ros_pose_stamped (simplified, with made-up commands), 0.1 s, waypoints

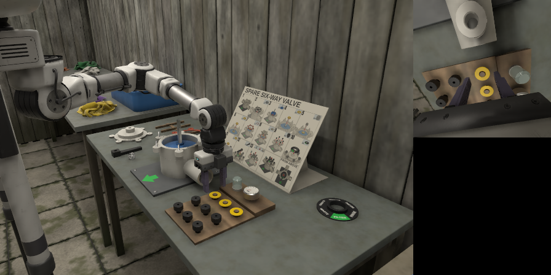R 610 -249 815, 0 0 -100, 99 -14 0, 52. Base. Camera 50 -892 1310, 60 72 -37, 76 -65 -3
pose: {position: {x: 0.6099, y: -0.2493, z: 0.8148}, orientation: {x: 0.754, y: 0.657, z: -0.001, w: 0.002}}
gripper: {position: 0.0518}
base: {forward: 0.0000, left: 0.0000, turn_left: 0.000}

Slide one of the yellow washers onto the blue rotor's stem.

pose: {position: {x: 0.6109, y: -0.2501, z: 0.7889}, orientation: {x: 0.757, y: 0.654, z: -0.002, w: -0.003}}
base: {forward: -0.0001, left: -0.0002, turn_left: 0.000}
